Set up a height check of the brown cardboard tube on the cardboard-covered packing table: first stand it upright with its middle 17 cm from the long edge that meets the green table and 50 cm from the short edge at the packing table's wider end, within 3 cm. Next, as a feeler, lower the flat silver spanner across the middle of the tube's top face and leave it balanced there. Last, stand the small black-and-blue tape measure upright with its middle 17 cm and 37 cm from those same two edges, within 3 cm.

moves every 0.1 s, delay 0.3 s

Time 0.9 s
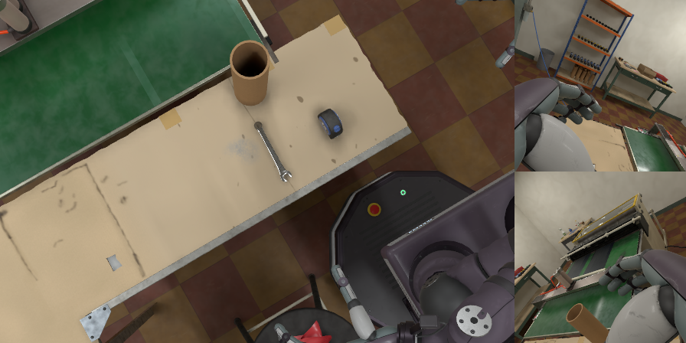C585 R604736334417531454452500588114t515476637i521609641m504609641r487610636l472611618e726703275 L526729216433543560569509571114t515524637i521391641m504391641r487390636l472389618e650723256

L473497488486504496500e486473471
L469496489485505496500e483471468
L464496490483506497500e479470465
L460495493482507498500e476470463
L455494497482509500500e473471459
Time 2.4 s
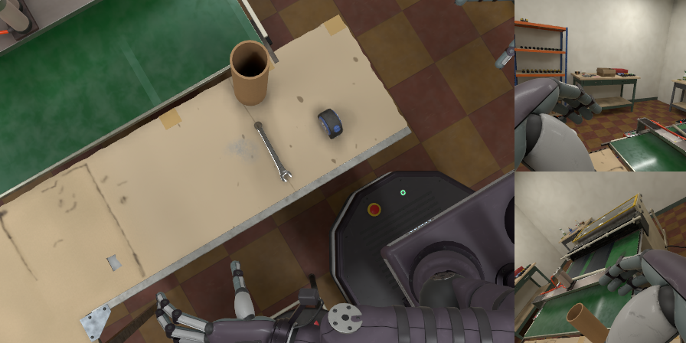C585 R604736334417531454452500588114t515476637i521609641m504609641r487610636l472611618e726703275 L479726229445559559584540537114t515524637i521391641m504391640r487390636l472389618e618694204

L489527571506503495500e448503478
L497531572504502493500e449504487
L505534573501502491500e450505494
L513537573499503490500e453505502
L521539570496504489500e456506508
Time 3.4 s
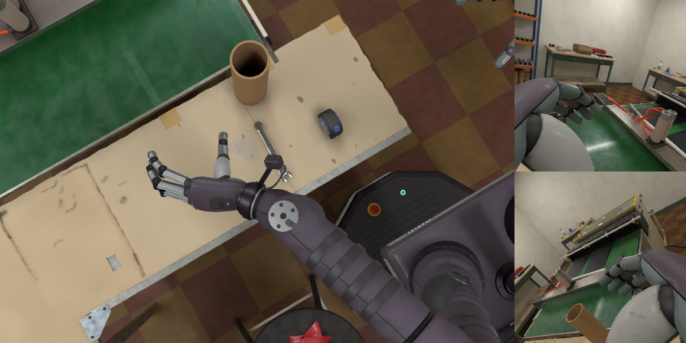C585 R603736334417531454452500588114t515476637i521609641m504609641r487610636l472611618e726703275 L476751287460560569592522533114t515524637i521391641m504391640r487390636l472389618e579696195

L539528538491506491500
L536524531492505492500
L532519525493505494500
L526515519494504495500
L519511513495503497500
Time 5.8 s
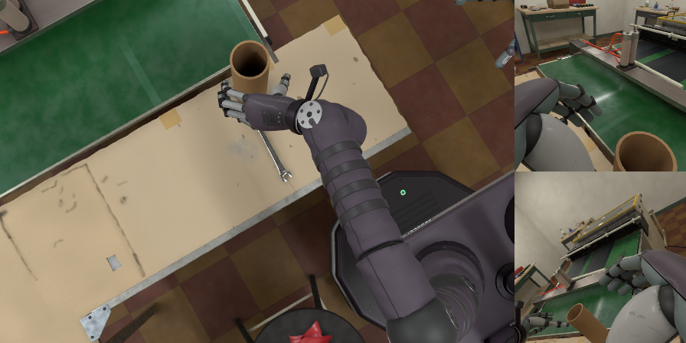C585 R604736334417531454452500588114t515476637i521609641m504609641r487610636l472611618e726703275 L504780322483580558598507518109t515520639i521396641m504396640r488396636l472393620e562702215

L495528520m500501500
L496522516
L497518513
L498511508
hold
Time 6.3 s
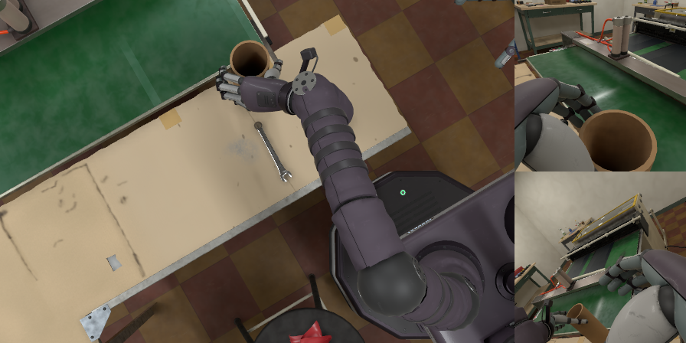C585 R604736334417531454452500588114t515476637i521609641m504609641r487610636l472611618e726703275 L501795333484580558598507518106t515518640i521397641m504397640r488397636l472394621e554708228

hold
hold
Lt500496500i500505500m500505500r500505500l500505500
hold
Lt500496500i500505500m500505500r500505500
Lt500496500i500505500m500505500r500505500l500504499
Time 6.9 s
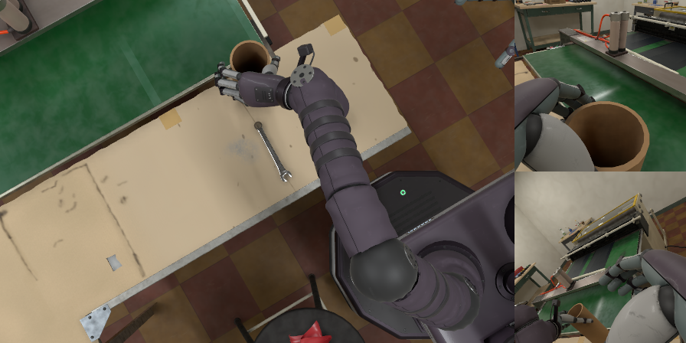C585 R604736334417531454452500588114t515476637i521609641m504609641r487610636l472611618e726703275 L501797335483580558598507518104t515517640i521398641m504398640r488398636l472396621e553710231

Lt500496500i500505500m500505500r500505500l500504500
Lt500496500i500505500m500505500r500505500l500505500
Lt500497500i500505500m500505500r500505500l500505500
Lt500497500i500505500m500505500r500505500l500505500
Lt500497500i500505500m500505500r500505500l500505500
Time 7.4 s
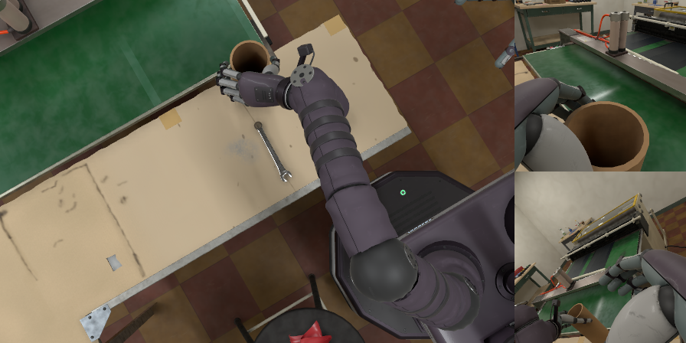C585 R604736334417531454452500588114t515476637i521609641m504609641r487610636l472611618e726703275 L501797335483580558598507518088t515510640i521407640m504407640r488406636l472403621e553710231

Lt499497500i500505500m500505500r500505500l500505500
Lt499501500i500499500m500501500r500505500l500505500
Lt500490501i500505500m500502500r500504500
Lt501477501i500511499m500505499
Lt501468500i499517499m500507499r500504500
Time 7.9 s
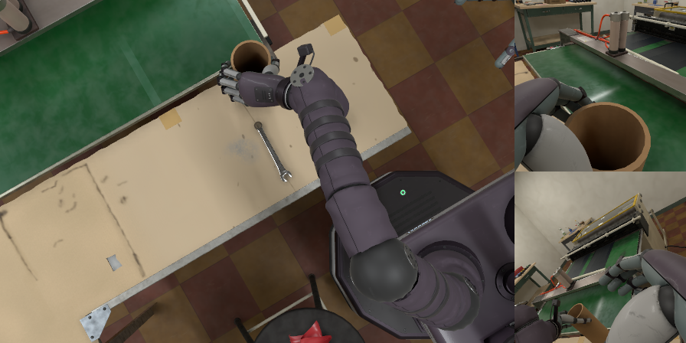C585 R604736334417531454452500588114t515476637i521609641m504609641r487610636l472611618e726703275 L500797335483580558598507518081t515508640i521412640m504412641r488414636l472412621e553710231

Lm500508498
L501494499t501470499i499518498m500510498l500502500
L501487499r500505499
L501480499
L501478499
L501483499
hold
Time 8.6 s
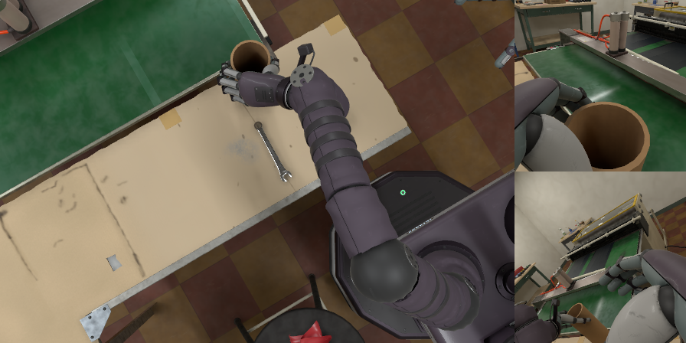C585 R603736334417531454452500588114t515476637i521609641m504609641r487610636l472611618e726703275 L501794335483580558598507518078t516505640i520412641m504413640r487415636l472415621e553709230

hold
L500498499
hold
hold
L489499487500497500500
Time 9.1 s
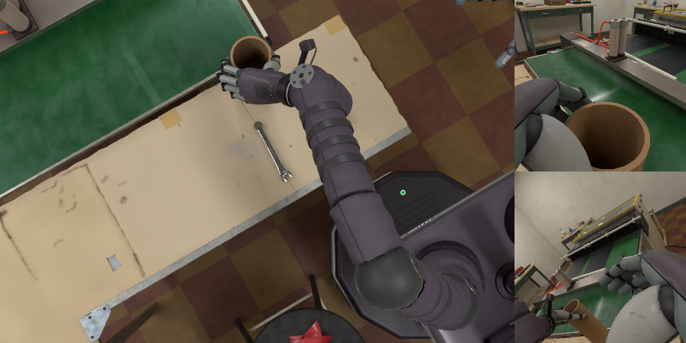C585 R604736334417531454452500588114t515476637i521609641m504609641r487610636l472611618e726703275 L501790335483580558598507518078t516505640i520412641m504413640r487415636l472415621e554708228

L478499475500493500500
L465499461500489500500t499470499m500509499
L460499455500487500500
L456499451500486500500
L455499450500486500500
L454499450500486500500
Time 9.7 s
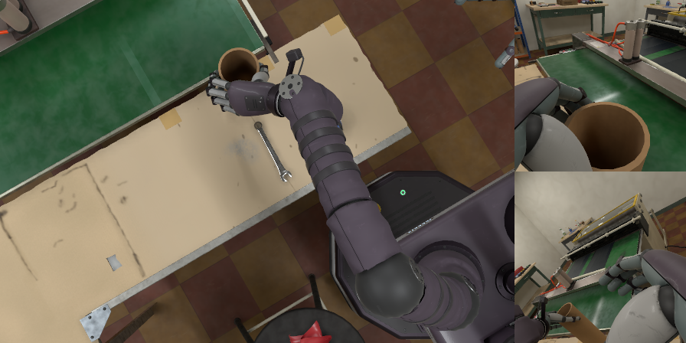C585 R604736334417531454452500588114t515476637i521609641m504609641r487610636l472611618e726703275 L489790323476580556595507530078t515505640i520412641m504413640r487415636l472415621e554707224

L454499450500485500500
L454500449500485500500
L454499450500485501500
L454499449500486501500
L454498450500486501500
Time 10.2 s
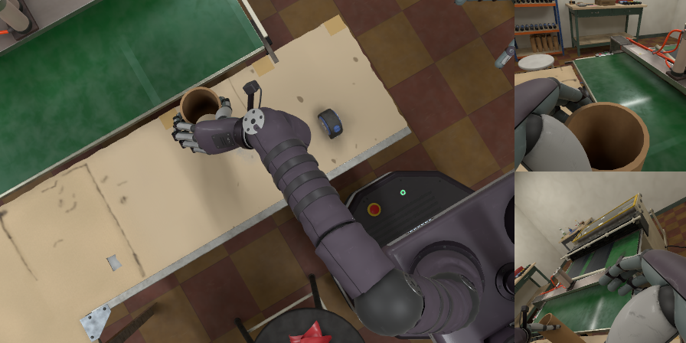C585 R603736334417531454452500588114t515476637i521609641m504609641r487610636l472611618e726703275 L471791304467580550588507548078t515505640i520412641m504413640r487415636l472415621e553707219

L454499450500486500500
L454499450500485500500
L455499450500485500500
L456499452500486501500
L460500456500488501500
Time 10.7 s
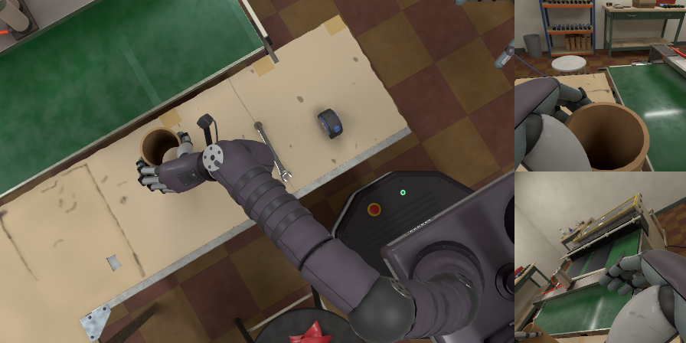C585 R603736334417531454452500588114t515476637i521609641m504609641r487610636l472611618e726703275 L451791282457580542576507565078t515505640i520412641m504413640r487415636l472415621e550709216

L465501462500490501500
L472503469500491500500
L478506474500492500500
L484508481500493500500
L489511486
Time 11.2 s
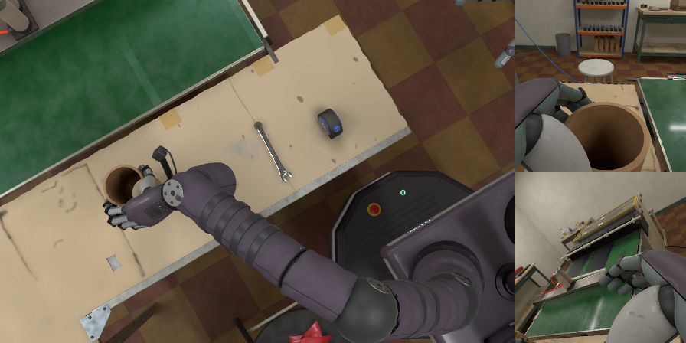C585 R603736334417531454452500588114t515476637i521609641m504609641r487610636l472611618e726703275 L433792263450580533563507578078t515505640i520412641m504413640r487415636l472415621e545713215

L493511491500497501500
L496510494
L499507497t501470499r501505500
hold
hold
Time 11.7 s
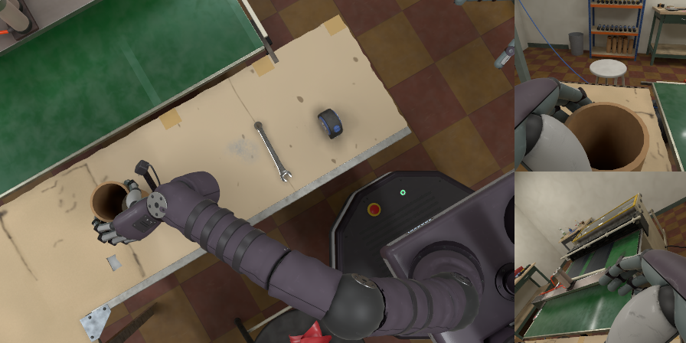C585 R603736334417531454452500588114t515476637i521609641m504609641r487610636l472611618e726703275 L428797258448579531558507581078t515505640i520412641m504413640r487415636l472415621e541716217

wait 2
Lt500485501i500509500m500505500r500502500
Lt499500500i500501500m500501500r500500501
Lt500502500i500498500m500498500r500498500l500498500
Lt500504500i500496500m500496500r500496500l500495500
Lt499510500i500489500m500488500r500485499l500484500
Lt499512499i500484499m500485499r500482500l500479499
Lt500507500i500489500m500489500r500486500
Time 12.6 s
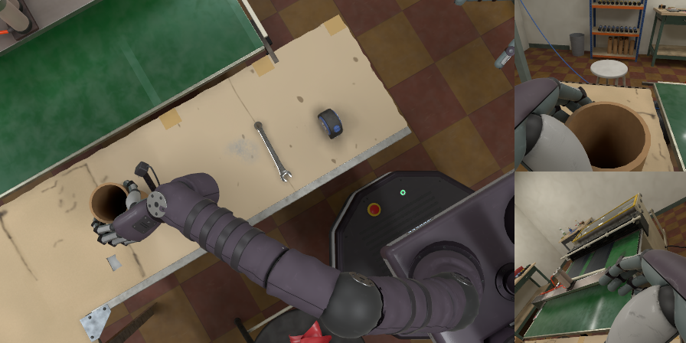C585 R603736334417531454452500588114t515476637i521609641m504609641r487610636l472611618e726703275 L428798258447579530558507581085t516509640i521408641m504409641r487412636l472412621e541716217

Lt500503500i500496500r500495500l500494499
Ll500501501
Ll500501501
L505493497
L511483494
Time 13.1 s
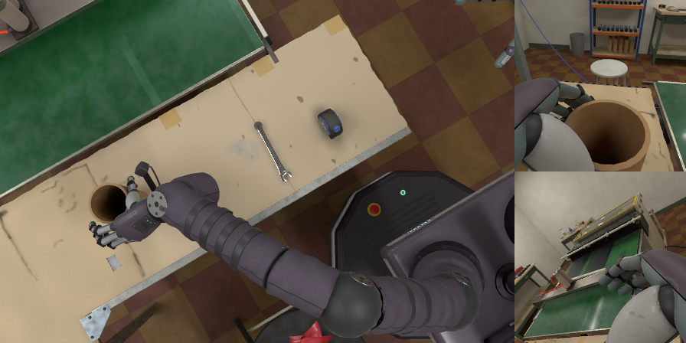C585 R603736334417531454452500588114t515476637i521609641m504609641r487610636l472611618e726703275 L428798258447579530558507581108t515519639i521396641m504396641r487396636l472393620e541717217

L519471489
L526460485
L530455482
L531454482
L525463485
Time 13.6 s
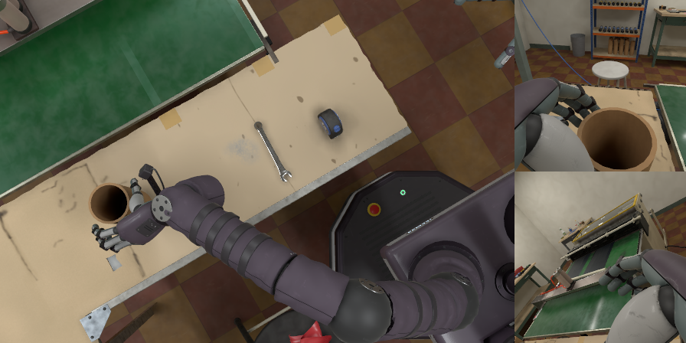C585 R603736334417531454452500588114t515476637i521609641m504609641r487610636l472611618e726703275 L434788254447579531558507581108t515519639i521396641m504396641r487396636l472395621e547711213

L516477491
hold
hold
hold
hold
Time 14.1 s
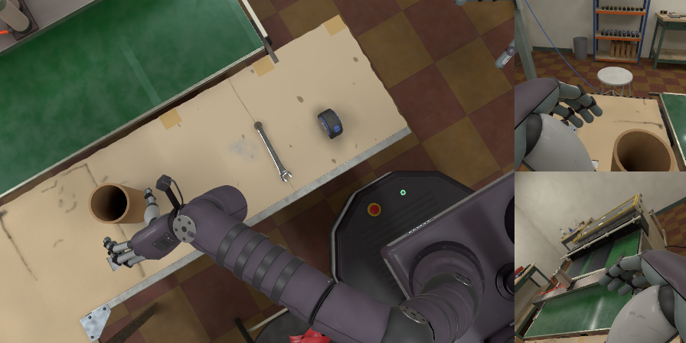C585 R603736334417531454452500588114t515476637i521609641m504609641r487610636l472611618e726703275 L442777250447579530558507581108t515519639i521396641m504396641r487396636l472395621e557704206

Lm500502500
Lt500502500i498499500m500518497r500509500l500501500
Lt500503499i496497500m501551479r501542491l499524506
Lt500505498i495495500m502562454r503565465l501561492
Li496496500m502546451r504558440l505570457
Lm502519462r503528448l505544437
Lr501507470l504511452
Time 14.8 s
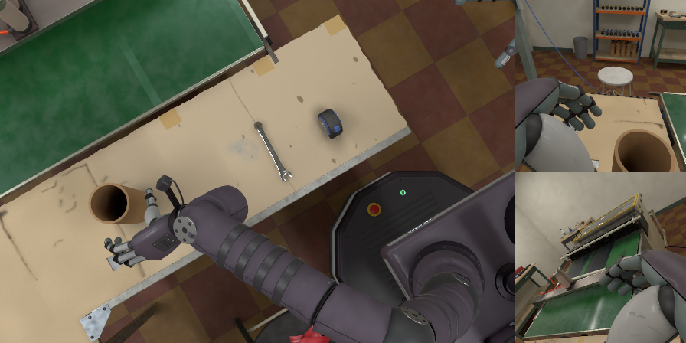C585 R603736334417531454452500588114t515476637i521609641m504609641r487610636l472611618e726703275 L442777250447579530558507581087t515522638i517393641m505446620r488439626l472425629e557704205

Lm500501492r500501490l501496480
Lm500500497l501498493
hold
Ll500500498
hold
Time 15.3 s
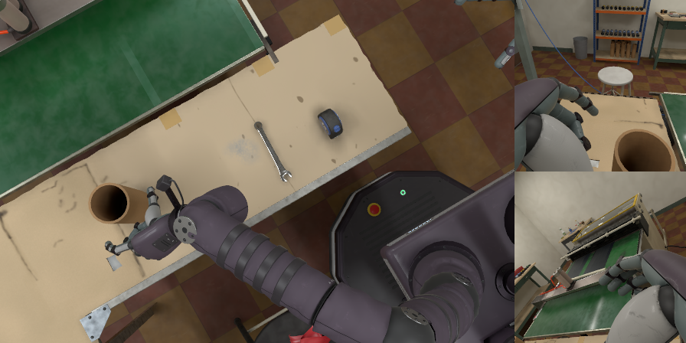C585 R603736334417531454452500588114t515476637i521609641m504609641r487610636l472611618e726703275 L442777250447579530558507581082t515524637i515391641m506465581r491468571l478469565e557704205

L502499500t500492502i500505500
L513504504499502498500t500482502i500512500
L526511509497504497500t500483502i500512500
L540518515495506496500t500487501i500512500
L548523520494507495500t500492500i500512500
L552526522494507494500t500489493i500512498
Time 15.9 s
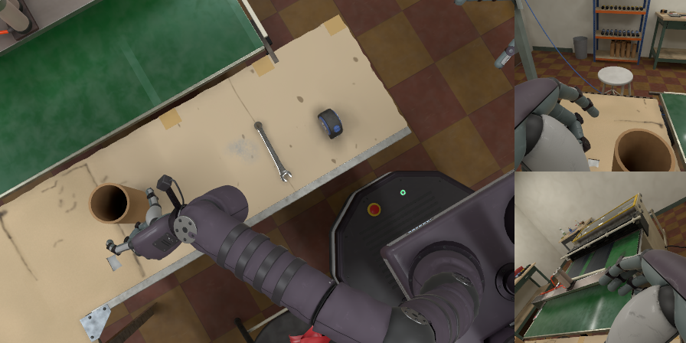C585 R603736334417531454452500588114t515476637i521609641m504609641r487610636l472611618e726703275 L444778251448580531559507580065t515512639i515399641m506465580r491468571l478468563e558704205

L553529523494507494500t500486482i500512492
L552531524494508494500t500489483i500512485
L551532525493508493500t499491489i500512485
L550534526493508493500t500491496i500511490
L549535527493508493500t500491499i500511496
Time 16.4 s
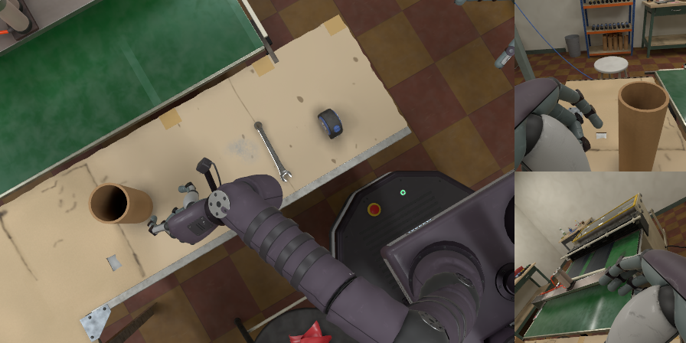C585 R603736334417531454452500588114t515476637i521609641m504609641r487610636l472611618e726703275 L464789260457586528567509574035t516492629i515419635m506465580r491468571l478468563e562702205

L547537527493507494500t500495499i500506499
L545538528494507494500t500499500i500505500
L544540528494508494500
L543540529494508493500t500500501
L542541530493508493500t500498500
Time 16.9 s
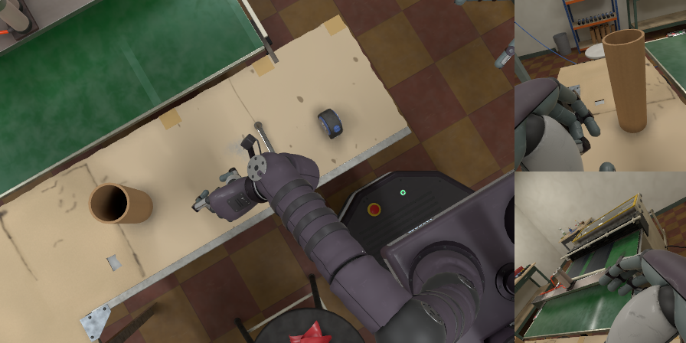C585 R603736334417531454452500588114t515476637i521609641m504609641r487610636l472611618e726703275 L485804271469592524576509565016t515481621i515435622m506465580r491468571l478468563e558703212

L541542530493507494500t500499500i501503499m500500499r500499499
L539541528494507494500t500499500i500500499m500500499
L537538527494507495500i500499500m500501500e484521534
L532533524495506495500m500500501e486520531
L527528520496505496500
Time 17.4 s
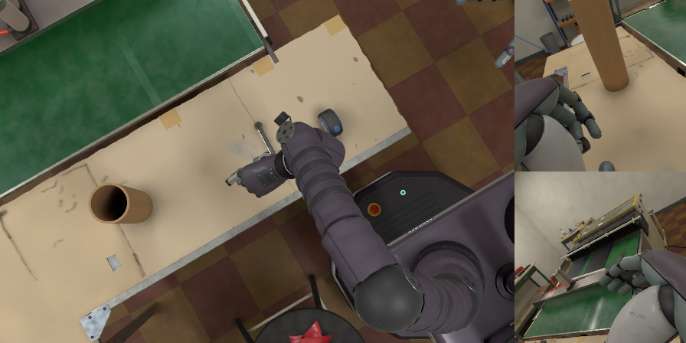C585 R603736334417531454452500588114t515476637i521609641m504609641r487610636l472611618e726703275 L504824285481597517584507554013t515480622i516438622m506465579r491468570l478468563e551709226

L518519513498504497500
hold
hold
hold
hold
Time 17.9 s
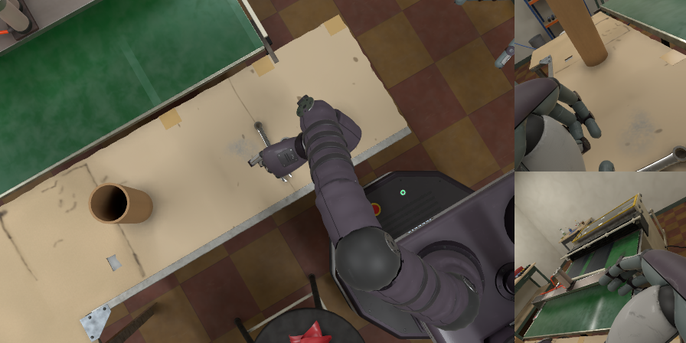C585 R604736334417531454452500588114t515476637i521609641m504609641r487610636l472611618e726704275 L515834292487598513588506548014t515480622i516436623m506465580r491467570l478468563e547716236

L500513500
L500526501
L500535501
L500535502
L500531501
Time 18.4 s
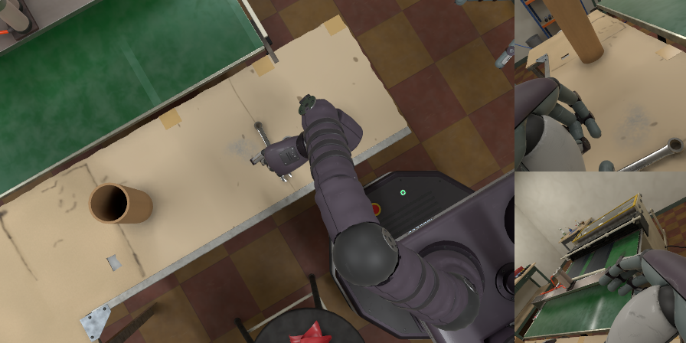C585 R604736334417531454452500588114t515476637i521609641m504609641r487610636l472611618e726704275 L515838293487598513588505548014t515480622i516436623m506465580r491467570l478468563e546718238

L500526501
L500521500
L501517499
L501514499
L501511499
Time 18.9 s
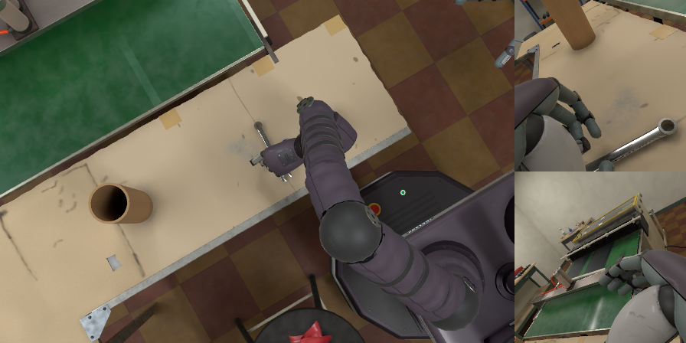C585 R604736334417531454452500588114t515476637i521609641m504609641r487610636l472611618e726704275 L515852294487598513588505548014t515480622i516436623m506465580r491467570l478468563e542726245

hold
hold
L500501499
hold
hold
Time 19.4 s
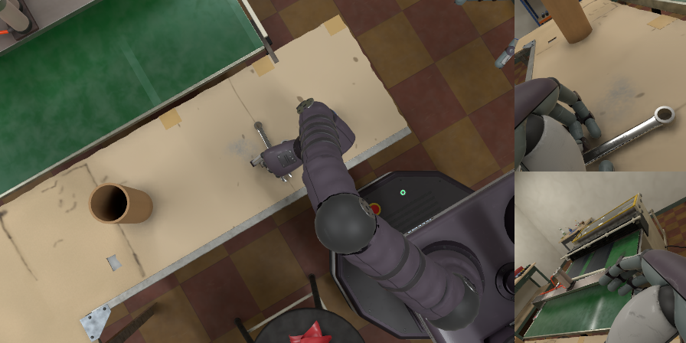C585 R604736334417531454452500588114t515476637i521609641m504609641r487610636l472611618e726704275 L515856294487598513588505547014t515479621i516436623m506465580r491467570l478468563e541728248

Lt501495500i500505500
hold
Li501505500
Li501505500
Li500505500
Lt499504501i500505500
L500500499i500505500
Li501505500
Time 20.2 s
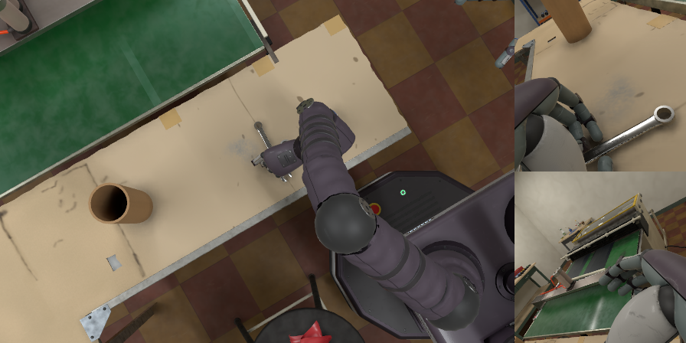C585 R604736334417531454452500588114t515476637i521609641m504609641r487610636l472611618e726703275 L515856294487598513588505547006t516475621i517442623m507465580r491467570l478468563e541728248

Lt500502501i501506500
Li501506499
Lt500500501i500501498m500500499
Lt500496499i500503497m500500497r500500498l500499498
Lm500500496r500500496l500500497
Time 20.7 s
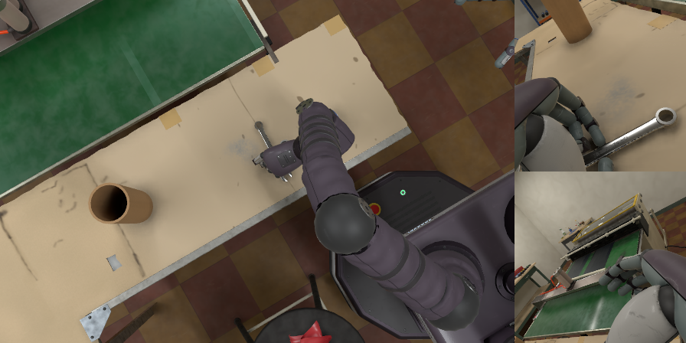C585 R603736334417531454452500588114t515476637i521609641m504609641r487610636l472611618e726704275 L515856293487598513588505548004t516477621i517450623m507465580r491467570l478468563e541728248

Lm500500496
L500498499i500504499m500500496r500499496l500499497
L500493499i501504499m500500496r500499496l500499497
L500488499m500500496l500499497
L501482499t500499500i501503498m500500496r500499497l500499497
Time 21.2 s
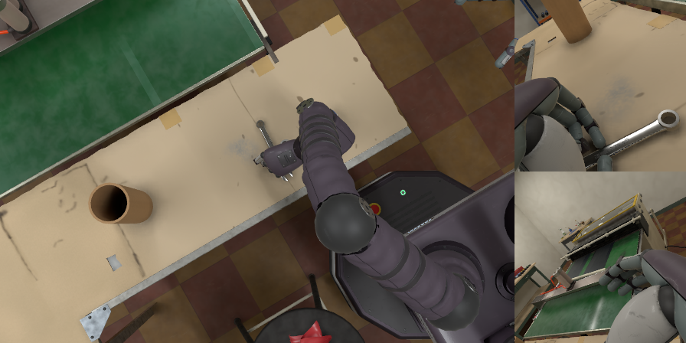C585 R604736334417531454452500588114t515476637i521609641m504609641r487610636l472611618e726704275 L515856294487598513588505547002t516474621i517450622m507465575r491467565l478468559e541728248

L501478499t500501500m500499498
L500473499m500499500r500499500l500499500
L500475499r500500501l500500501
Lt500498499i500502499m500500501
hold
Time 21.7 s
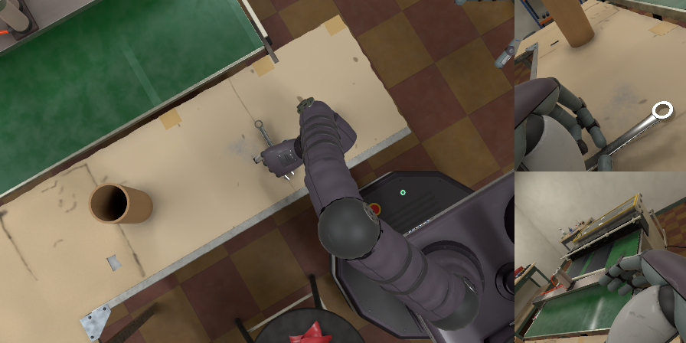C585 R604736334417531454452500588114t515476637i521609641m504609641r487610636l472611618e726704275 L515850293487598513588505548002t516475622i518451622m507464570r491466561l478466555e543724244

Lt500497499i500503499
Lm500500499r500500499l500500499
Lt500497499i501505497m500499498l500499498
L499497499500499500500r500499498
L490488496t499498499m500499498
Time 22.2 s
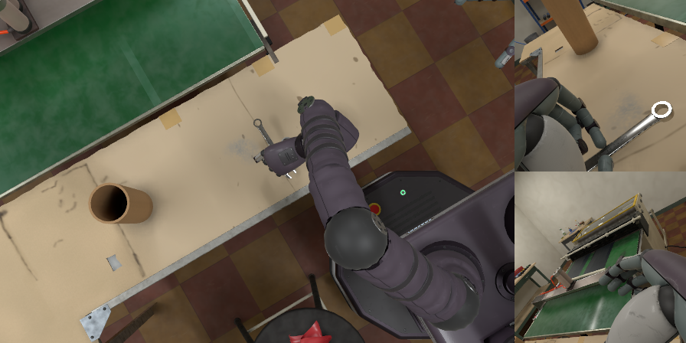C585 R603736334417531454452500588114t515476637i521609641m504609641r487610636l472611618e726704275 L515845293487598513588505548002t517474622i517450623m507464571r491466562l478466556e544721242

L480476493499499499500i501505497l500500499
L468464489499499499500
L461456487499499498500
L456452485500499498500
L454450485500498498500
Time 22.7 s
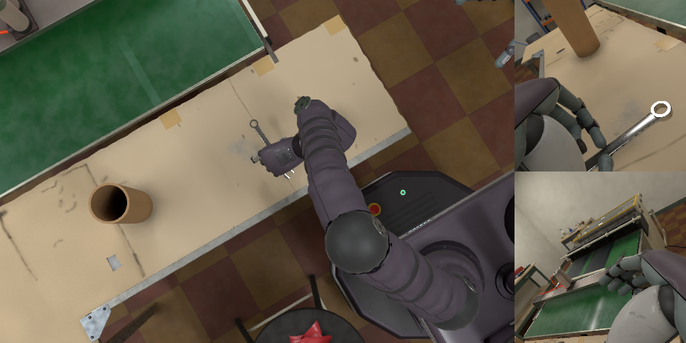C585 R604736334417531454452500588114t515476637i521609641m504609641r487610636l472611618e726704275 L511840292488598512587505548002t517474622i517450623m507463568r491465560l478465554e545718237

L453449484499498498500
L453448485
L453448484499498498500
L453448484
L452448484500498499500
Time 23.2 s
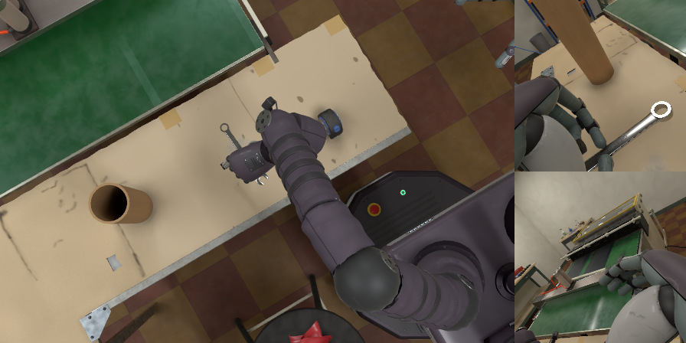C585 R604736334417531454452500588114t515476637i521609641m504609641r487610636l472611618e726704275 L492820286490599511586503550002t516474622i517450623m507463568r491465560l478466554e548712224

L452449484500499499500
L451451482499499499500
L449454480499498498500
L447458478
L445462476500498498500
